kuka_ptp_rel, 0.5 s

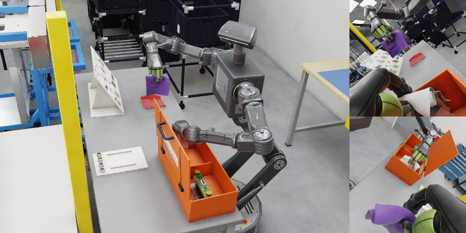R joints 86 52 -59 103 117 -89 -36, 408 -167 261, 0 -1 -100, -6 100 -1, 2, tips 16 41 122, 24 59 124, 6 59 124, -10 43 56, -22 42 51. L joints 79 81 -89 116 143 -50 -75, 361 199 136, 4 -41 -91, -10 90 -42, 0, tips 16 -42 123, 23 -58 125, 6 -56 125, -10 -43 56, -22 -42 51. Torso joints 417. Base. Camera 775 1671 1257, -21 -81 -55, -97 23 3

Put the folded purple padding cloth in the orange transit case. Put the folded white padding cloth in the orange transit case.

R: GRIP(0.0)
L: PTP_REL {A1 -1.47, A2 0.54, A3 -0.33, A4 -0.83, A5 0.74, A6 -0.20, A7 -2.66}
